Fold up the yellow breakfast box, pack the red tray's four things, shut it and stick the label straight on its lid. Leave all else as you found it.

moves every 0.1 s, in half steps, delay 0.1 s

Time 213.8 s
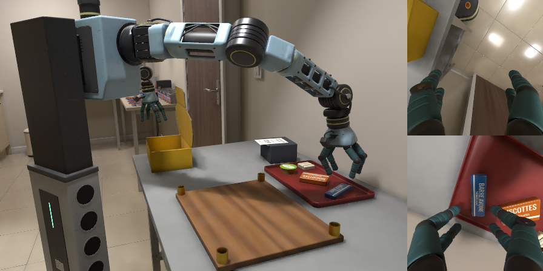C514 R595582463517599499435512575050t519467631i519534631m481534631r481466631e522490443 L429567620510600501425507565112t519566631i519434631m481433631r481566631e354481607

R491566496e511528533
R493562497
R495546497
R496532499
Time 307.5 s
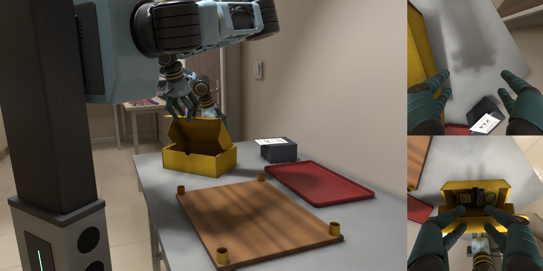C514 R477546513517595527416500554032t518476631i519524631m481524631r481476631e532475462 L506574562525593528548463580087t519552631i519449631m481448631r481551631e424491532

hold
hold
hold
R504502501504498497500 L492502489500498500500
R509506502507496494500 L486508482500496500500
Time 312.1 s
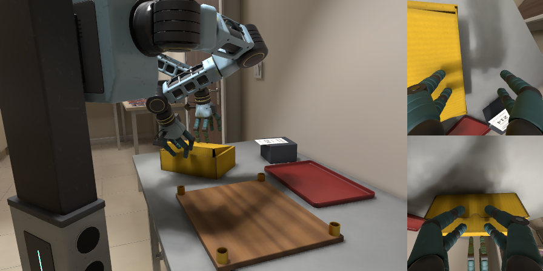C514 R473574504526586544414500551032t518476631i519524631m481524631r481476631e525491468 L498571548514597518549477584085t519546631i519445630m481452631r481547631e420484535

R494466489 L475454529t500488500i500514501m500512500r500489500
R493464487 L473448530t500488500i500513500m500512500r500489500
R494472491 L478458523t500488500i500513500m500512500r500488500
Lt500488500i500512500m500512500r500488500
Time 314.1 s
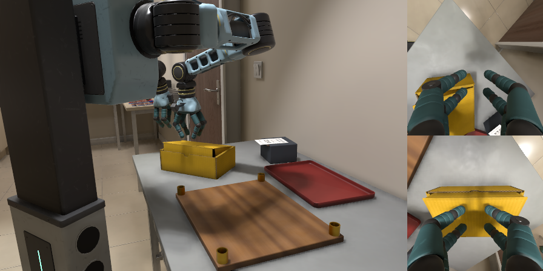C514 R481565520502600502413500549032t518476631i519524631m481524631r481476631e530485465 L452560560514597522547474584029t519523631i519478631m481478631r481522631e376473545

R505558505
R502554498
R501544494
R499536494
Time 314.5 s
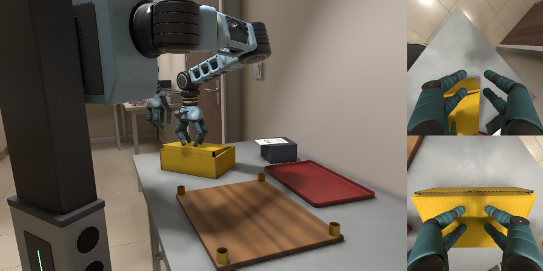C514 R481573521500600500413500549032t518476631i519524631m481524631r481476631e528490466 L449560559513597522547474584029t519523631i519478631m481478631r481523631e373473545

R499530494
R499522496
hold
hold
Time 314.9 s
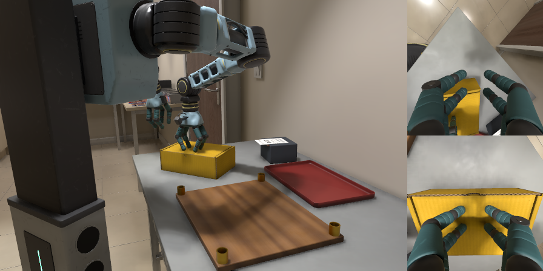C514 R481576520500600500413500549032t518476631i519524631m481524631r481476631e527492466 L449560559513597522547474585029t519523631i519478631m481478631r481523631e373473545

R503496495
R511458492500496500500
R526420489498486500500e527452482 L500498498502500500500
R551414492500450500500 L499498496506500499500
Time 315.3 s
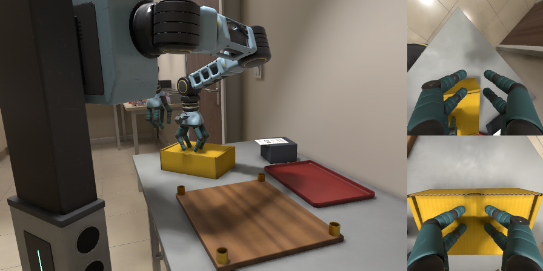C514 R482572520500600500412499547032t518476631i519524631m481524631r481476631e529490465 L449561560513597522547474585029t519523631i519478631m481478631r481523631e373473545

R574436493500410498500 L499498496509500496500
R591466496500380498500 L499500494513500493500
R600484498500364498500 L499500496515500493500e490514500
R602494500498358500500 L499500496515500493500
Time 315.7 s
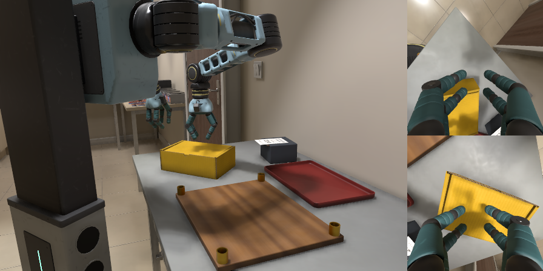C514 R495564519500600500400500497032t518476631i519524631m481524631r481476631e535485459 L449560559515595528546468583029t519523631i519478631m481478631r481523631e372473545

R602496500500354500500 L499500496515500493500e482522500
R602498500500354500500e524496469 L499500496514500491500
R596498499500360498500e519496474 L497500495513500491500
R571498500502396498500e514496479
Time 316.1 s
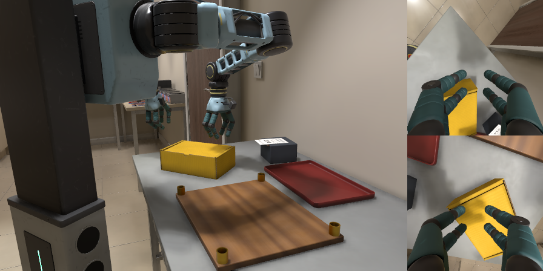C514 R510564520499600500430499429032t518476631i519524631m481524631r481476631e540484453 L449561559519592535545460580029t519523631i519478631m481478631r481523631e369476545

Re506498491 L499498496505500497500
hold
hold
hold
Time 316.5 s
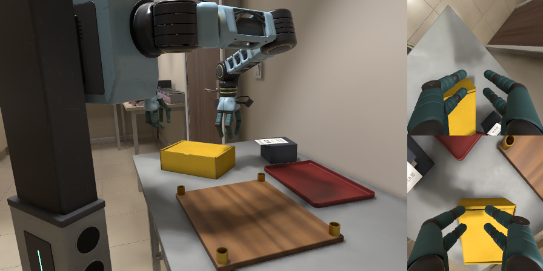C514 R515564520500600500451500413032t518476631i519524631m481524631r481476631e541484451 L449560559520591537544458579029t519523631i519478631m481478631r481523631e369476545

hold
B500500499
B500504492
B499510479
R500498498 B499518464
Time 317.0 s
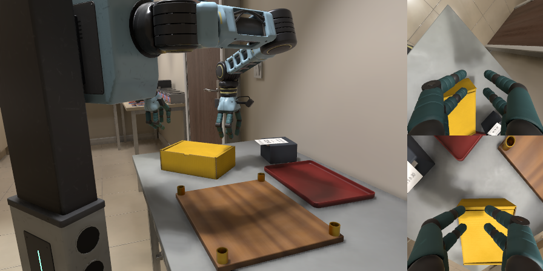C514 R516564519500600500450500413032t518476631i519524631m481524631r481476631e540484449 L450560559521591536545458579029t519523631i519478631m481478631r481523631e370476547

B499525450
B500531439
B500535430
B500537425
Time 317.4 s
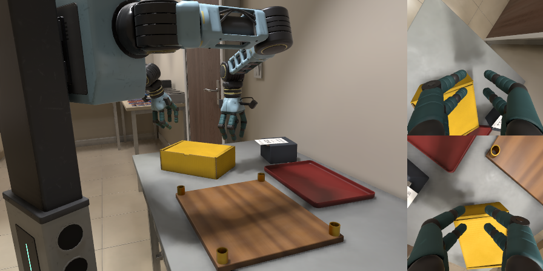C514 R519564510500600501438500422032t518476631i519524631m481524631r481476631e531484436 L459560559526591533557458571029t519523631i519478631m481478631r481523631e380476561

B499537424
B499536427
B499533433
B500529441
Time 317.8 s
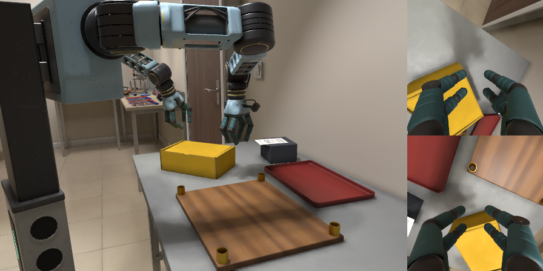C514 R521564496500600500422500437032t518476631i519524631m481524631r481476631e517484422 L473560557532591527570458557029t519523631i519478631m481478631r481523631e396476575

B500523453
B500516467
B499508482
hold
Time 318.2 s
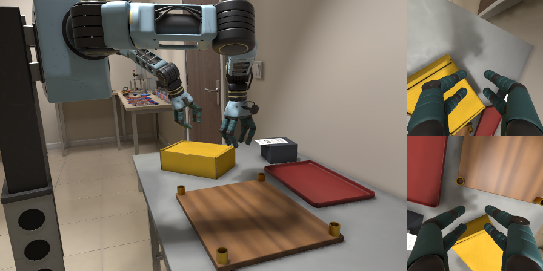C514 R521564489500600500415500447032t518476631i519524631m481524631r481476631e510484416 L481561555536591522577458548029t519523631i519478631m481478631r481523631e405476581

hold
hold
hold
hold
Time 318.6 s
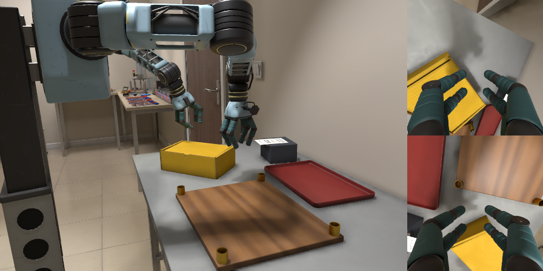C514 R521564487500600500415500447032t518476631i519524631m481524631r481476631e510484416 L481560554536591522577458548029t519523631i519478631m481478631r481523631e405476581

Rt500504500i500495500m500494500r500504500 L545502491504510489500
L592506479508522478500
Rt500504500i500495500m500494500r500504500 L633508471512530469500
Rt500504500i500495500m500494500r500504500 L652508467513534465500
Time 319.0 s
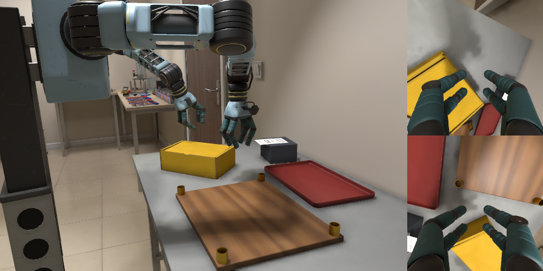C514 R521564488500600500415500447025t518479631i519520631m481520631r481479631e510484416 L489561553542588522577453543029t519523631i519478631m481478631r481523631e411478579

Rt500504500i500495500m500494500r500504500 L658508466513536463500
Rt500504500i500495500m500494500r500504500 L658508466514538460500
Rt500504500i500495500m500494500r500504500 L657512468514538458500
Rt500504500i500495500m500494500r500504500 L651518469514536458500
